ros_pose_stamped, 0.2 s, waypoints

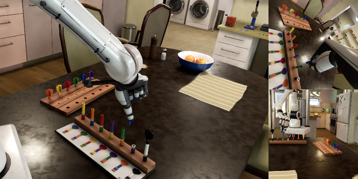R 553 36 156, 25 -9 -96, 49 87 5, 0, tips 21 51 177, 23 79 179, 9 64 89, -14 61 80, -31 59 72. Camera 102 -638 659, 50 74 -45, 85 -51 11
pose: {position: {x: 0.5530, y: 0.0360, z: 0.1564}, orientation: {x: 0.253, y: 0.958, z: -0.010, w: 0.132}}
gripper: {position: 0.0000}
thumb: {thumb_x: 0.0214, thumb_y: 0.0505, thumb_z: 0.1769}
index: {index_x: 0.0227, index_y: 0.0787, index_z: 0.1790}
middle: {middle_x: 0.0092, middle_y: 0.0637, middle_z: 0.0890}
ring: {ring_x: -0.0143, ring_y: 0.0606, ring_z: 0.0796}
little: {little_x: -0.0310, little_y: 0.0590, little_z: 0.0725}

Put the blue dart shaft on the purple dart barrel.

pose: {position: {x: 0.5434, y: -0.0092, z: 0.1542}, orientation: {x: 0.253, y: 0.959, z: -0.018, w: 0.128}}
thumb: {thumb_x: 0.0229, thumb_y: 0.0587, thumb_z: 0.1748}
index: {index_x: 0.0239, index_y: 0.0700, index_z: 0.1764}
middle: {middle_x: 0.0092, middle_y: 0.0632, middle_z: 0.0894}
ring: {ring_x: -0.0145, ring_y: 0.0610, ring_z: 0.0791}
little: {little_x: -0.0302, little_y: 0.0588, little_z: 0.0731}
